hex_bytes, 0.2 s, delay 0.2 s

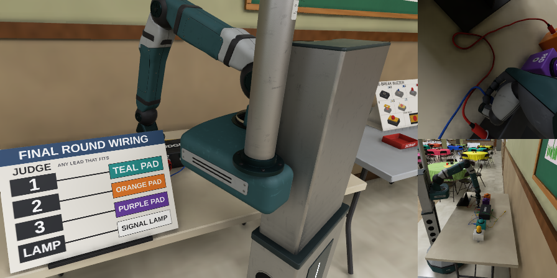R -180 552 893, 52 81 28, -75 58 -32, 0, tips 19 37 105, 19 52 107, 7 45 62. Base. Camera 583, 2 41 91, 100 -4 0

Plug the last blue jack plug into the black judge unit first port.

7C07FE807800800800FEC800800800800800800800800800800800800
